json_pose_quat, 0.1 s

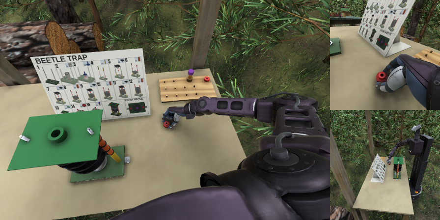R 417 -161 12, -21 57 -80, 94 35 1, 18, tips 13 18 105, 13 60 106, 5 37 63, -8 34 56, -18 33 51. Base. Camera 115 -29 630, 51 -20 -84, -37 -93 0
{"arm": {"position": [0.417, -0.161, 0.012], "rotation": [0.259, -0.540, -0.780, -0.184], "gripper": 0.018, "thumb": [0.013, 0.018, 0.105], "index": [0.013, 0.060, 0.106], "middle": [0.005, 0.037, 0.063], "ring": [-0.008, 0.034, 0.056], "little": [-0.018, 0.033, 0.051]}, "base": [0.000, 0.000, 0.000]}

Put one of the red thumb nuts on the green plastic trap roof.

{"arm": {"position": [0.417, -0.161, 0.010], "rotation": [0.259, -0.540, -0.780, -0.182], "gripper": 0.002, "thumb": [0.012, 0.022, 0.105], "index": [0.013, 0.052, 0.106], "ring": [-0.008, 0.034, 0.055]}}
